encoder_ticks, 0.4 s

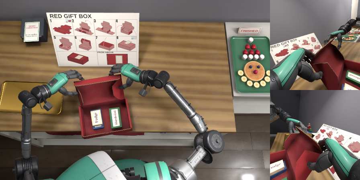R joints 51 55 -35 107 100 -51 -3, 521 -107 1031, -3 59 -81, 74 56 38, 52, tips 20 16 124, 20 83 126, 4 82 126, -13 83 121, -27 85 109. L joints 39 25 -11 109 72 -75 3, 521 69 1038, -2 -59 -81, -76 53 -38, 52, tips 21 -16 125, 21 -83 126, 4 -83 125, -13 -82 122, -27 -85 110. Torso joints 242. Base. Camera 101 -121 2164, 31 -5 -95, -15 -99 0
2628,2670,1646,3261,3187,1467,2018,52,20,16,124,20,83,126,4,82,126,-13,83,121,-27,85,109,2488,2328,1922,3287,2864,1194,2078,52,21,-16,125,21,-83,126,4,-83,125,-13,-82,122,-27,-85,110,242,0,0,2048

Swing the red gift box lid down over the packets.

2507,2781,1672,3402,3198,1587,1994,57,13,10,124,22,82,126,4,81,125,-12,83,121,-27,85,109,2352,2354,1955,3426,2850,1238,2066,56,13,-10,125,21,-82,126,4,-82,125,-13,-83,122,-27,-85,110,240,0,0,2048
